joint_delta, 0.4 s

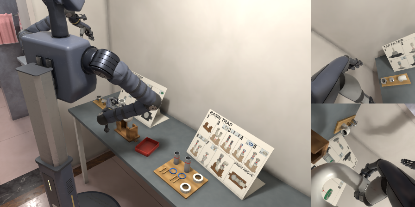R joints 41 26 -123 107 -65 -93 25, 387 -61 223, 95 -32 0, 32 95 1, 34, tips 17 19 125, 25 69 125, 7 68 125, -10 43 56, -22 42 51. L joints 74 63 -45 123 69 -98 50, 484 272 546, 0 0 -100, -100 0 0, 96, tips 15 12 123, 21 -106 124, 4 -106 125, -13 -107 122, -28 -104 102. Torso joints 918. Base. Camera -703 -885 1001, 77 41 -50, 48 -87 3

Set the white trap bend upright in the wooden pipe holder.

R501500502498517510489485t504548479i496474490m498477490r500500500l500500500 B500500500
